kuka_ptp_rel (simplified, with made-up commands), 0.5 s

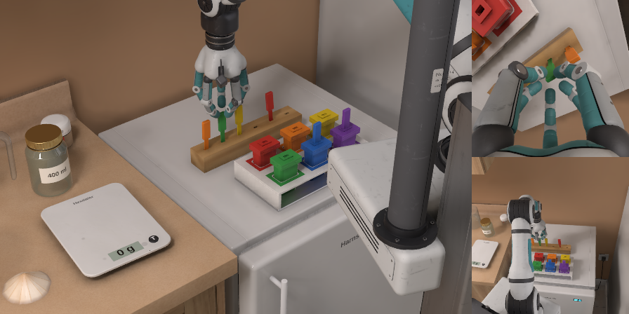R joints -29 42 90 0 48 6, 579 287 127, 0 0 -100, 93 38 0, 27, tips 0 -21 147, 20 -7 147, 13 18 147, -13 18 147, -21 -7 147. Torso joints 769. Base. Camera -811 638 1001, 79 -22 -57, -27 -96 -1

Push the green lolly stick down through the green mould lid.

PTP_REL {A1 0.00, A2 1.61, A3 0.07, A4 0.01, A5 -1.69, A6 -0.01}
